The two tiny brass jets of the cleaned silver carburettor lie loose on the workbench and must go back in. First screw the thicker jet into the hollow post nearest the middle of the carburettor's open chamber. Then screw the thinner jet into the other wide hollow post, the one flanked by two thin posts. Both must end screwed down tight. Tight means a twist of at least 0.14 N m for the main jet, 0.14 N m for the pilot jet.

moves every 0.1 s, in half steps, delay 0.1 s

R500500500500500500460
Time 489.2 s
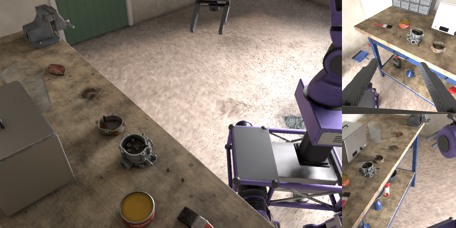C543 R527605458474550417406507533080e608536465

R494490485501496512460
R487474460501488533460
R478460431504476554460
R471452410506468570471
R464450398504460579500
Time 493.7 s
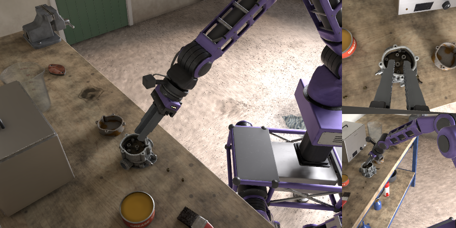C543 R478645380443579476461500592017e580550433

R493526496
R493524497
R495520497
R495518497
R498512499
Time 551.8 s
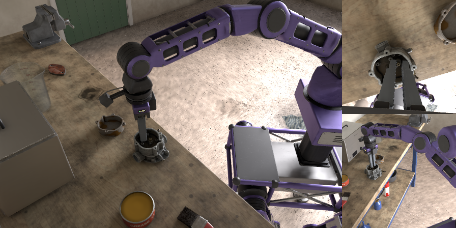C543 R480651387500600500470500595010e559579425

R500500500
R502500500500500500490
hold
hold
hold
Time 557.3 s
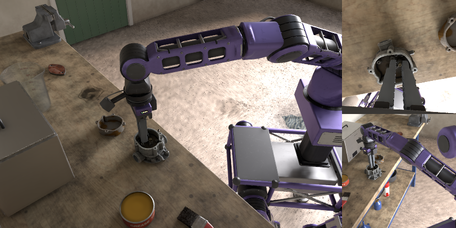C543 R480651387500600501462499592010e566582404

R500482500
R500466500498498500538
R504454501497492507500
R509446502495482514500e542442488
R514442505494468526500e573410487
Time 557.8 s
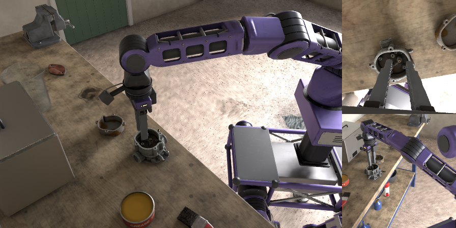C543 R480643387497600499458500591040e571575403

R516446509492458535500
R525446509494450543500
R527446510499446549500
R525452509503452547500
R518464508504466534500
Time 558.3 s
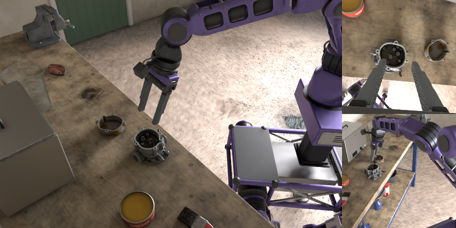C543 R487627389460590485426477563048e597547409

R510482506503482520500
R504492501502492508500
hold
hold
hold
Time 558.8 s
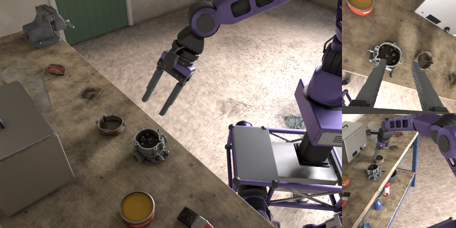C543 R488624390453587483423469556048e601543413

hold
hold
hold
hold
hold
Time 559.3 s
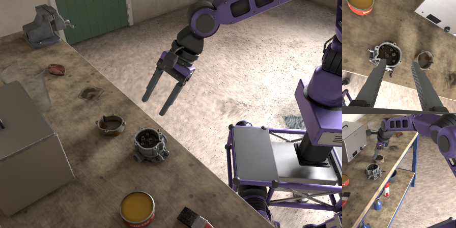C543 R488624390453587483423470556048e601543413

hold
hold
hold
hold
hold
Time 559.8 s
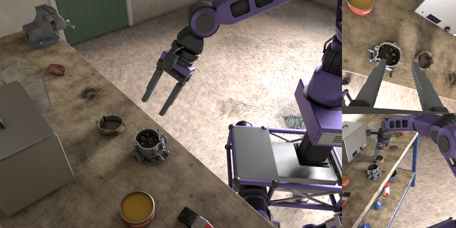C543 R488624390453587483423470556048e601543413

done
